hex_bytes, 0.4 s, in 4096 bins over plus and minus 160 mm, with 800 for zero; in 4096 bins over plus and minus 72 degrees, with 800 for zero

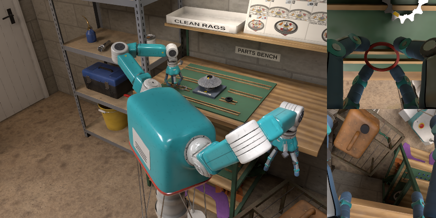R 377 821 850, 0 100 0, -44 0 90, 126, tips 0 -73 123, 72 0 123, 0 72 123, -72 0 123. L -5 899 1631, 0 100 0, 99 0 15, 38, tips 0 28 123, 27 0 123, 0 -24 123, -24 0 123. Base. Camera 1824, -4 55 83, 100 7 0

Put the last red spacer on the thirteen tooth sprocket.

7FC80080180080080000080080080080080080080080080080080080071DC2F633800800800CFC800800800800800800800800800800800800800800800
